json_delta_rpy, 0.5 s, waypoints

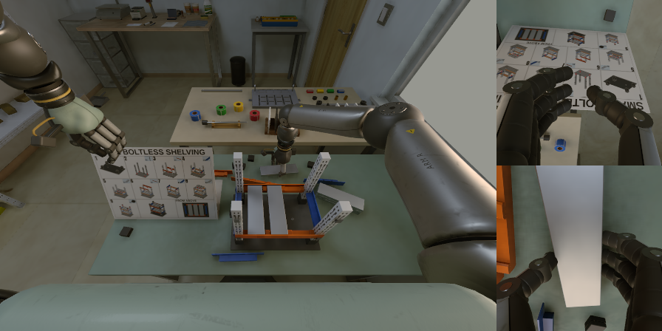R 626 -151 762, 0 -1 -100, 100 9 0, 49, tips 0 -34 144, 23 32 146, 0 32 146, -23 32 147. L 433 370 1092, 0 0 -100, 2 100 0, 17, tips 0 18 145, 23 -16 146, 0 -16 147, -23 -16 146. Base. Head 0 52. Camera 131 1 1418, 62 0 -79, 0 -100 0

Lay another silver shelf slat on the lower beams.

{"right": {"position": {"x": -0.7, "y": 0.2, "z": 28.4}, "grip": 0.27, "thumb": {"thumb_x": 0.0, "thumb_y": 24.2, "thumb_z": -7.0}, "index": {"index_x": 0.0, "index_y": -16.2, "index_z": -3.0}, "middle": {"middle_x": 0.0, "middle_y": -14.6, "middle_z": -2.9}, "ring": {"ring_x": 0.0, "ring_y": -16.6, "ring_z": -2.9}}, "left": {"position": {"x": -0.5, "y": 0.1, "z": 0.3}, "thumb": {"thumb_x": 0.0, "thumb_y": 0.1, "thumb_z": 0.1}, "index": {"index_x": 0.0, "index_y": -0.8, "index_z": 0.0}, "middle": {"middle_x": 0.0, "middle_y": 0.1, "middle_z": 0.0}, "ring": {"ring_x": 0.0, "ring_y": -0.3, "ring_z": 0.4}}, "base": {"forward": 0.0, "left": 0.1, "turn_left": 0.0}}
